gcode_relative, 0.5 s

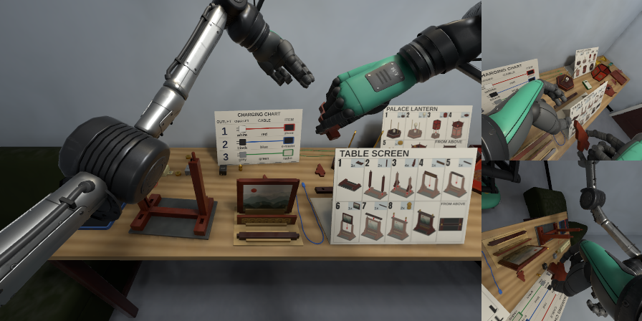R 468 -191 1180, 58 11 -80, -32 94 -11, 26, tips 15 18 125, 15 73 125, 6 45 63, -10 43 56, -22 42 51. L 575 -156 1250, -42 -68 -60, -90 37 22, 33, tips 15 -23 124, 24 -71 125, 6 -70 125, -10 -40 66, -22 -39 59. Base. Head 0 30. Camera 136 -1 1333, 81 0 -59, 0 -100 0

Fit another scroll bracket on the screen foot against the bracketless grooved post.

T1 G91 G1 X-6.6 Y14.6 Z-25.8 A0.0 B-2.7 C1.9 S10.9
T2 G91 G1 X-40.3 Y52.7 Z-65.1 A3.4 B11.8 C14.2 S33.4
